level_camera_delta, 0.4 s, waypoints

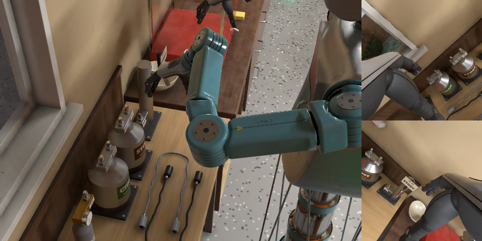R 128 913 1470, 0 100 0, -97 0 24, 96, tips 15 -12 123, 21 106 124, 4 106 125. L -20 909 1086, 0 100 0, 97 0 -24, 96, tips 15 12 123, 21 -106 124, 4 -106 125. Base. Camera 2148, 0 68 73, 100 -1 0

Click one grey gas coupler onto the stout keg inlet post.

R499607500500500500500 L499608500
